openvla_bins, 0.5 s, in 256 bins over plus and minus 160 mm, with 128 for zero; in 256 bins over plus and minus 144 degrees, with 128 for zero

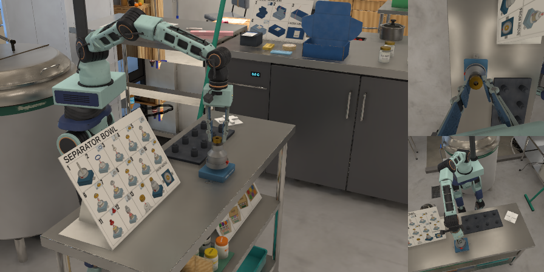R 47 -1 1725, -1 91 41, -98 -8 16, 34. Base. Camera 864, 0 -91 -41

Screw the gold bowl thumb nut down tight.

128 128 128 128 177 150 46 128 128 128
